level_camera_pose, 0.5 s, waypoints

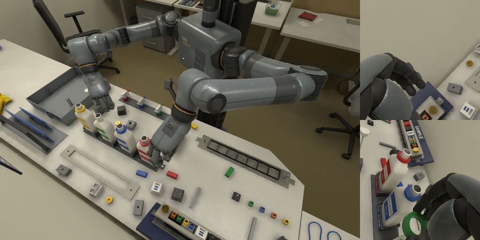R -301 546 505, 0 100 1, 39 1 -92, 33, tips 17 22 123, 26 72 124, 6 71 124, -13 42 57. L -44 480 251, 1 100 0, 65 -1 76, 54, tips 17 -11 124, 27 -82 125, 6 -82 125, -13 -40 67. Base. Camera 794, 0 79 61, 100 0 0
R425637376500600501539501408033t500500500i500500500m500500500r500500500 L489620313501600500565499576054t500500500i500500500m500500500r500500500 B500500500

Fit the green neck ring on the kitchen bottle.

R412633367500600501539501408018t501509498i500495499m500495498r500499501 L489620313501600500565499576055t500499500
